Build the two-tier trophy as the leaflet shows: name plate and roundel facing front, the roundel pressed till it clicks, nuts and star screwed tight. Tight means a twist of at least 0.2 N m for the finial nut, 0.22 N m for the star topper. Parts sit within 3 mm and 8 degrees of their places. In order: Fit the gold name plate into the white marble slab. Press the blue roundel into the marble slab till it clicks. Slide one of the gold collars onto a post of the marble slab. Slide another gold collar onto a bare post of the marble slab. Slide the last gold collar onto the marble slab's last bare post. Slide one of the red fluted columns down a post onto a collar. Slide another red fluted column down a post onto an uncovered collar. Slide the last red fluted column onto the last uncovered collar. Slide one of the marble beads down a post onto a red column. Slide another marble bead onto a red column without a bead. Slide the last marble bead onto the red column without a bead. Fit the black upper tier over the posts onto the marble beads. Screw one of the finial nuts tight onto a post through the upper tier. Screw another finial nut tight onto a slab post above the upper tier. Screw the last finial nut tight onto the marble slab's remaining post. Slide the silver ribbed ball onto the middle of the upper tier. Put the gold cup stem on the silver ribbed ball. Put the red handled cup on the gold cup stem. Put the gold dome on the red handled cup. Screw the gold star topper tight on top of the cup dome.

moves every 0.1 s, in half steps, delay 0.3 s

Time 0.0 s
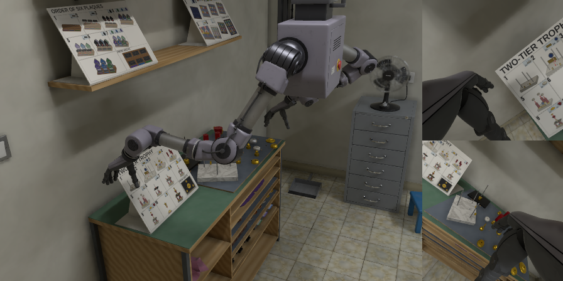C522 R573673720500600500411500546096t515488623i526605624m505606625r484606622l460602603e670593705 L406675583500600500589500454096t515512623i526395624m505394625r484394622l460398603e505632554

hold
R493500503502502500500 L499492504501500504500
R481500504502502498500 L497482512502502511500
R467500503502504498500 L499472520504504519500
R456500502502504498500 L506466526506506526500
R458500503503504497500 L518466529507506530500
R467500501 L529468527507506530500
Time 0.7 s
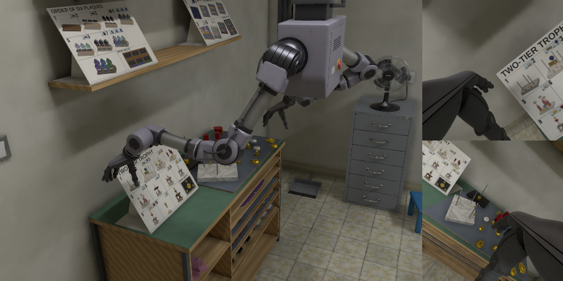C522 R571674721500600501412500547096t515488623i526605624m505606625r484606622l460602603e670599700 L405673585495600501588505453096t515512623i526395624m505394625r484394622l460398603e506632554

R481498502502502498500 L541468526508506528500
L552468522508508528500
L565468521509508531500
L576466517512508529500
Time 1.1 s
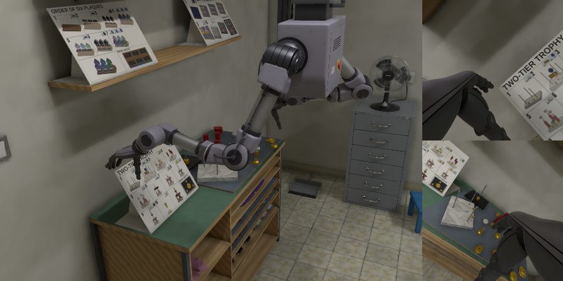C522 R563673721502600503413500550096t515488623i526605624m505606625r484606622l460602603e661619684 L409664591472596507582528450096t515512623i526395624m505394625r484394622l460398603e518638551

L583462513512508527500
L587458508510508527500
L585458503511508525500
L586456499511508523500
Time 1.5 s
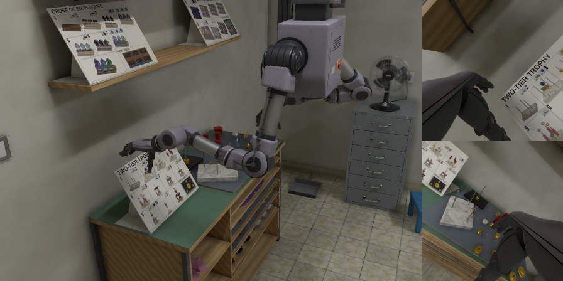C522 R563673721502600503413500550096t515488623i526605624m505606625r484606622l460602603e661619684 L421657595455588514573545448096t515512623i526395624m505394625r484394622l460398603e531641547

L585456495512506519500
L581454494511506517500
L580450492511506517500
L576450491509506516500
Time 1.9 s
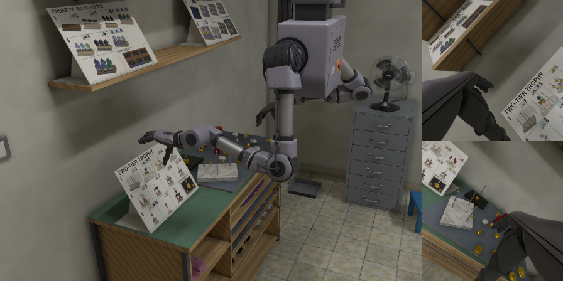C522 R563673721502600503413500550096t515488623i526605624m505606625r484606622l460602603e661619684 L439648596441578522561561448096t515512623i526395624m505394625r484394622l460398603e551642540

L566456491507504514500
L549464493506502510500
L530478495505502505500
L513490499
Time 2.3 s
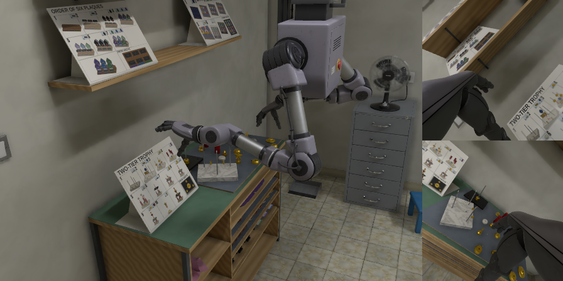C522 R563673721502600503413500550096t515488623i526605624m505606625r484606622l460602603e661619684 L455637595433569529551570451096t515512623i526395624m505394625r484394622l460398603e568639534

hold
hold
hold
hold
